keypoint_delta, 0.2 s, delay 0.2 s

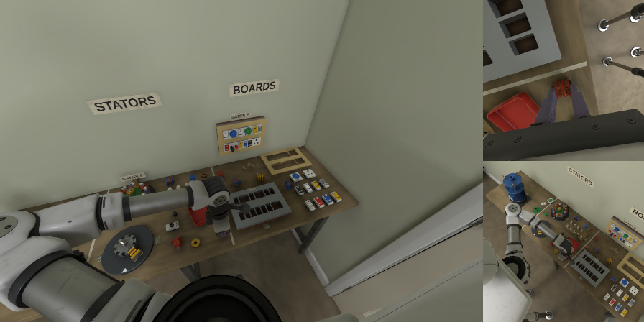R -71 601 283, 0 100 0, 26 0 -97, 24. Base. Camera 640, 0 68 73, 100 0 0

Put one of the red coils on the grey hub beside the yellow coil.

R500484500505499477493499524 B500500500
